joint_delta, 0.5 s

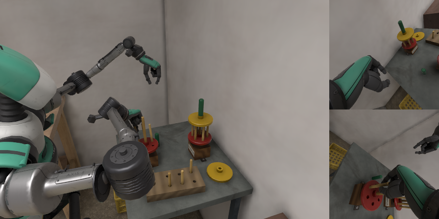R joints 112 26 -93 120 -122 62 -145, 456 87 174, 35 -9 -93, 45 89 8, 0, tips 15 37 125, 16 57 125, 7 44 69, -10 40 63, -21 39 57. L joints 96 51 -48 82 80 -88 -2, 617 284 306, 0 0 -100, -89 46 0, 9, tips 15 -29 124, 16 -64 126, 7 -43 74, -10 -40 66, -21 -39 60. Torso joints 172. Base. Camera 296 -659 687, 32 81 -48, 92 -39 -4

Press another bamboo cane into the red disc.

R489496490499483496508501t500502500i500499500m500500502r500500501l500500501 Lt500500500i500500500m500500500r500500500l500500500 B500500500
